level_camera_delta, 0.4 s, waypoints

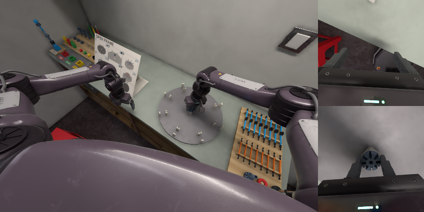R 207 667 373, 0 100 1, -99 0 -16, 43. L -219 656 387, 0 100 0, 96 0 -26, 110. Base. Camera 1484, 0 86 51, 100 0 0

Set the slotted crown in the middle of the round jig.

R500502500500500500513 L500500500500500500500 B500500500
